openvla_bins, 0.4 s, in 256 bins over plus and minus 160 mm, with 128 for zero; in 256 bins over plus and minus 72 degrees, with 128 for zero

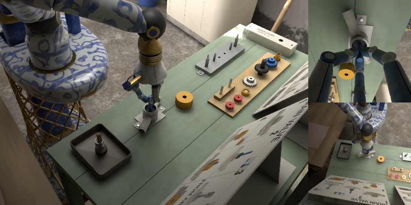R -12 -11 897, -1 69 72, -35 -68 64, 7, tips 0 -11 146, 10 6 146, -11 6 146. Camera 717, 3 -70 -71

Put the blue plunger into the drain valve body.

128 128 128 128 128 128 24 128 121 130 137 132 131 118 133 132
